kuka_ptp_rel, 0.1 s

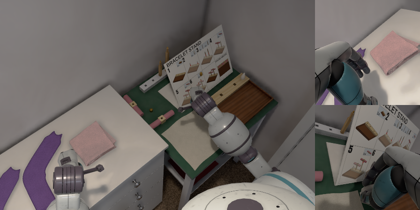R joints 24 28 -6 113 -1 -90 38, 653 -397 111, 4 -13 -99, 86 -50 10, 12, tips 22 41 153, 29 74 154, 6 75 154. L joints 32 29 -8 134 26 -109 27, 560 241 265, 0 0 -100, -100 0 0, 60, tips 21 -18 153, 30 -98 154, 6 -98 154. Torso joints 539. Base. Camera 42 192 1364, 47 -28 -83, -51 -86 0

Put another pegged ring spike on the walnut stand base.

R: PTP_REL {A1 -0.44, A2 1.14, A3 1.63, A4 -1.39, A5 1.61, A6 1.78, A7 -1.00}
R: GRIP(0.1)
L: GRIP(60.1)
